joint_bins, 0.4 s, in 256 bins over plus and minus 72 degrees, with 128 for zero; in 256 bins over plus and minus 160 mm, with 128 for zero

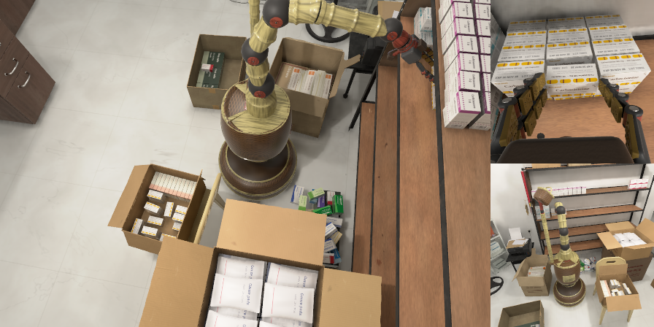R joints -3 -7 19 91 -14 24 16, 729 10 1171, 80 -6 -60, -6 -100 2, 80. Torso joints 29. Base. Camera 212 -1007 2323, -12 39 -91, 98 18 -5

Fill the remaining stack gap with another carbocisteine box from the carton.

128 128 128 128 128 128 128 185 128 128 128 128
